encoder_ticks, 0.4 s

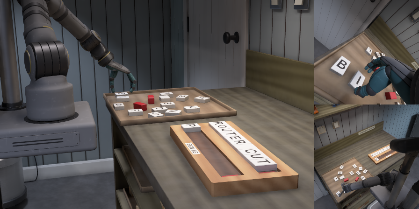R joints -107 40 -47 103 -13 38 86, 313 385 50, 1 -1 -100, 99 -10 1, 54, tips 12 6 105, 18 73 105, 3 72 106. Torso joints 518. Base. Camera 99 -1239 369, 20 95 -23, 98 -21 -3
829,2508,1512,3221,1903,2479,3021,54,12,6,105,18,73,105,3,72,106,518,0,0,2048

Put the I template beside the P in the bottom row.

828,2506,1509,3226,1902,2476,3021,54,12,6,105,18,73,105,3,73,106,518,0,0,2048
